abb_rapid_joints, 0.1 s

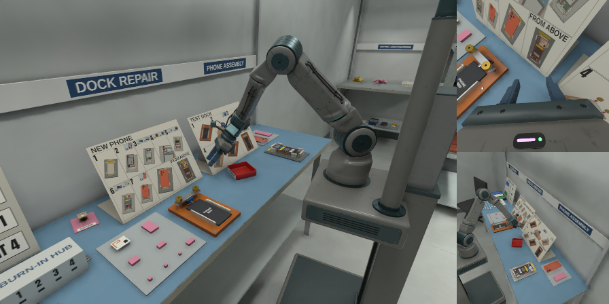R joints -28 39 -33 118 -76 -40 -124, 611 98 110, 49 38 -78, 62 -79 0, 55. Torso joints 533. Camera 47 947 614, 44 -80 -42, -88 -48 -1
MoveAbsJ [-28.5,39.0,-33.3,117.7,-76.4,-39.7,-124.0], vmax, fine, tool0;
g_MoveTo 55.0;
Set_torso [532.7];

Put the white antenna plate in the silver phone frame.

MoveAbsJ [-32.3,41.2,-31.8,112.2,-79.3,-39.2,-120.3], vmax, fine, tool0;
